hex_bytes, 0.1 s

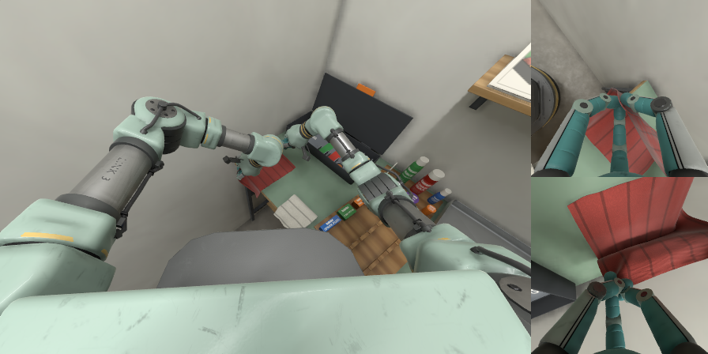R 75 591 550, -47 84 29, -87 -50 4, 17, tips 0 14 138, -21 6 135, -1 -14 140. L -100 603 431, -46 84 29, -49 -51 71, 0, tips 0 10 144, 3 -4 142, -7 -4 143. Base. Head -3 56. Camera 1492, 0 83 55, 100 0 0

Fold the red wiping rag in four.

83D7C48057E980280AB558008008008008008008008008007FE7BC8097E37F57F3DBE800800800800800800800800800800800800800800
